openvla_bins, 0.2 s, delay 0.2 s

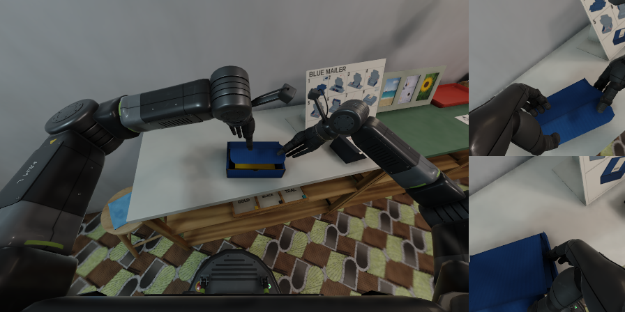R 174 -19 564, -74 53 41, 41 -13 90, 89, tips 15 -6 124, 21 98 127, 4 99 125, -12 100 122, -28 99 105. L 45 -49 478, 20 68 70, 3 72 -70, 44, tips 15 -18 124, 21 -77 125, 4 -77 125, -12 -78 122, -28 -80 109. Base. Head 0 48. Camera 1359, 0 -63 -78

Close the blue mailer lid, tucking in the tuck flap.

129 128 128 126 124 127 228 128 128 128 128 128 128 128 128 128 128 128 128 128 128 128 137 131 131 141 129 150 124 128 128 128 128 128 128 128 127 128 128 128 128 128 128 128 128 128 128 128 128
